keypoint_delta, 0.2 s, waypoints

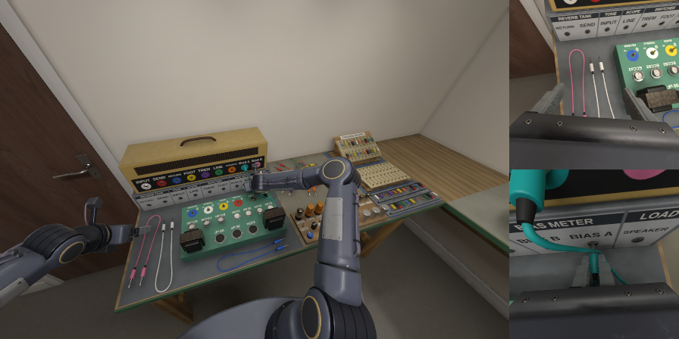R -16 681 635, -19 77 61, 96 0 29, 13. L -408 522 293, -2 80 60, 100 -1 5, 95. Base. Head -16 41. Camera 726, 0 66 75, 100 0 0

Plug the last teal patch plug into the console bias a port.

R496500513512500503489500496 L500500499 B500500500 E501500
